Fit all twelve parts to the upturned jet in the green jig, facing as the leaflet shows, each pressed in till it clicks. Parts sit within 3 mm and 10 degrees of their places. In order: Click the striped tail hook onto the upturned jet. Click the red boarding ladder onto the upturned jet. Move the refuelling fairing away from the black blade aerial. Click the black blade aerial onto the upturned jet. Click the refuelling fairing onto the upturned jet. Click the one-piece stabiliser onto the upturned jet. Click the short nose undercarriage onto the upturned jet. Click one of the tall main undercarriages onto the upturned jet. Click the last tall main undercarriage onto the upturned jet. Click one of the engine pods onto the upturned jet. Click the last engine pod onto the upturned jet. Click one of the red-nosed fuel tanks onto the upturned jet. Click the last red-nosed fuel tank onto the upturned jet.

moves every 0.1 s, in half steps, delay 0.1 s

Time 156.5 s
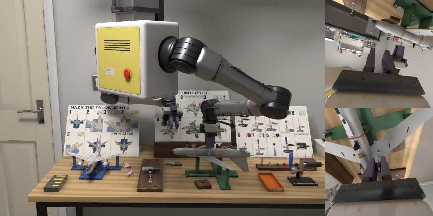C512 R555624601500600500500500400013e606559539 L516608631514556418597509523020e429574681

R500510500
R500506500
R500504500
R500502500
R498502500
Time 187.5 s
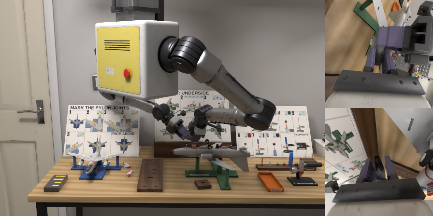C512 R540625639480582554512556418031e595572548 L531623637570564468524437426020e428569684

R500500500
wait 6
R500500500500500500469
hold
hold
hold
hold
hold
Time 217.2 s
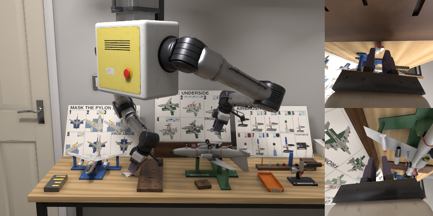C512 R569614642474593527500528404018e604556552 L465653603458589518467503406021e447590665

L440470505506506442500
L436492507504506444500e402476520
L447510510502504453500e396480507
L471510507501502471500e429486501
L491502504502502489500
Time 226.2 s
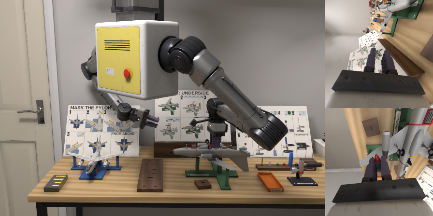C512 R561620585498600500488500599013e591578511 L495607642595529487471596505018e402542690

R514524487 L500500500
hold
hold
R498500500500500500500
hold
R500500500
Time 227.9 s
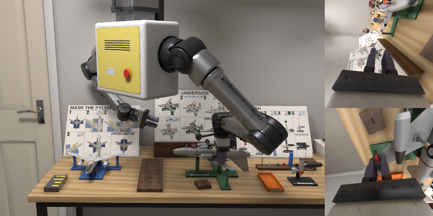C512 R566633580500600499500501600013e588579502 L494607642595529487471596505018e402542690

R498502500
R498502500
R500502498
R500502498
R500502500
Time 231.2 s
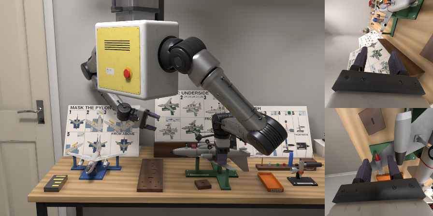C512 R565632580500600500500500600042e588579502 L494607642595529487471596505054e402542690

R500432500e523478504
R500414500
R502404500
R500404500
R500412502e530472519
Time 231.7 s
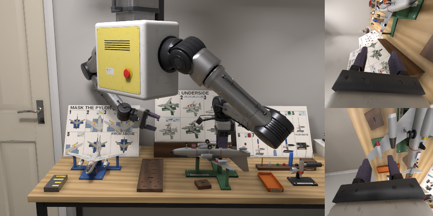C512 R566612580500600500500500600042e593574504 L494607642595529487471596505054e402542690

R500428500e534462520
R500458500e524472512
R500486500e509490504
Re502500500
L500500500
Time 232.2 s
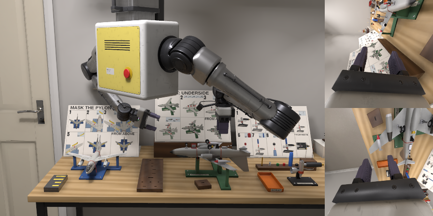C512 R566599580500600499500501600042e599567507 L494607642595529487471596505054e402542690

hold
hold
hold
hold
hold
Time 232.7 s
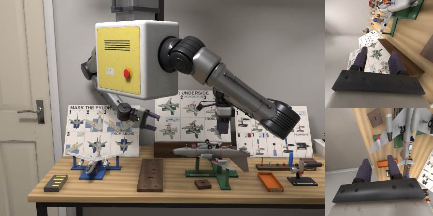C512 R566599580500600499500501600042e599568507 L494607642595529487471596505054e402542690

hold
hold
hold
hold
hold
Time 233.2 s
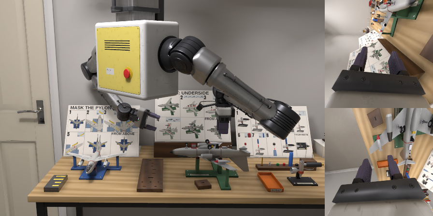C512 R566599580500600499500501600042e599568507 L494607642595529487471596505054e402542690

done
